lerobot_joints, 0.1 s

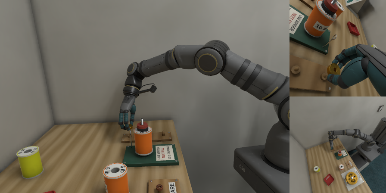R joints 32 52 -18 57 51 84 -110, 508 -256 59, 0 0 -100, 58 82 0, 21, tips 13 24 103, 21 58 105, 5 58 104. Torso joints 506. Base. Camera 520 452 366, -11 -96 -27, -99 13 -6
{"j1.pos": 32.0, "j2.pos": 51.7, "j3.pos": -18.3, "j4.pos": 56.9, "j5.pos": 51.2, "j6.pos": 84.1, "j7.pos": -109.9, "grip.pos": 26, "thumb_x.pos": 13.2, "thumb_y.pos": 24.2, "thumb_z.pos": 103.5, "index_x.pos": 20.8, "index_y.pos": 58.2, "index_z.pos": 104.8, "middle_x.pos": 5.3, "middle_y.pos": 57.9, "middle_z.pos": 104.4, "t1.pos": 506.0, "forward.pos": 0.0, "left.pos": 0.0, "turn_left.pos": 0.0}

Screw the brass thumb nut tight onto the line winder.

{"j1.pos": 31.3, "j2.pos": 46.4, "j3.pos": -18.3, "j4.pos": 54.7, "j5.pos": 49.4, "j6.pos": 90.0, "j7.pos": -105.6, "grip.pos": 8, "thumb_x.pos": 15.2, "thumb_y.pos": 43.2, "thumb_z.pos": 97.5, "index_x.pos": 18.8, "index_y.pos": 47.2, "index_z.pos": 102.8, "middle_x.pos": 5.3, "middle_y.pos": 47.9, "middle_z.pos": 101.4, "t1.pos": 506.0, "forward.pos": -0.1, "left.pos": -0.1, "turn_left.pos": 0.0}
